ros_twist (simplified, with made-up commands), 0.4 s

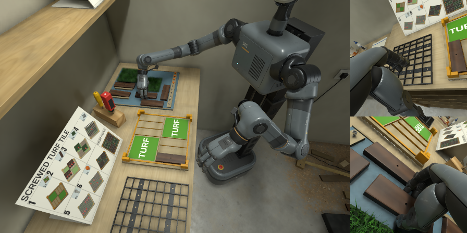R 603 -337 891, 0 0 -100, 47 88 0, 44, tips 16 15 124, 26 76 125, 6 76 125, -13 40 67. L 495 322 1093, 0 0 -100, -100 0 0, 96, tips 17 13 122, 29 -106 123, 6 -107 125, -18 -107 121. Base. Camera 753 559 1726, -24 -59 -77, -93 38 0

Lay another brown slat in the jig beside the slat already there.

right_twist: {linear: {x: 0.000, y: 0.000, z: 0.000}, angular: {x: 0.00, y: 0.00, z: 0.00}}
right_gripper: {position: 0.029}
right_thumb: {thumb_x: 0.003, thumb_y: 0.022, thumb_z: -0.003}
right_index: {index_x: -0.001, index_y: -0.007, index_z: -0.002}
right_middle: {middle_x: 0.000, middle_y: -0.007, middle_z: -0.002}
right_ring: {ring_x: 0.000, ring_y: 0.000, ring_z: -0.010}
left_twist: {linear: {x: 0.000, y: 0.000, z: 0.000}, angular: {x: 0.00, y: 0.00, z: 0.00}}
left_gripper: {position: 0.096}
left_thumb: {thumb_x: 0.000, thumb_y: 0.000, thumb_z: 0.000}
left_index: {index_x: 0.000, index_y: 0.000, index_z: 0.000}
left_middle: {middle_x: 0.000, middle_y: 0.000, middle_z: 0.000}
left_ring: {ring_x: 0.000, ring_y: 0.000, ring_z: 0.000}
cmd_vel: {linear: {x: 0.000, y: 0.000}, angular: {z: 0.000}}
